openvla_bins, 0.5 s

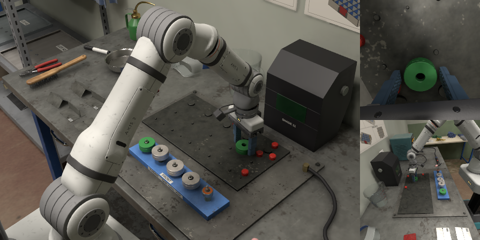R 193 74 1337, 5 79 61, -49 -51 71, 60. Base. Camera 1823, -5 -79 -61

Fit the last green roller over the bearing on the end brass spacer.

128 128 128 130 128 128 81 128 128 128
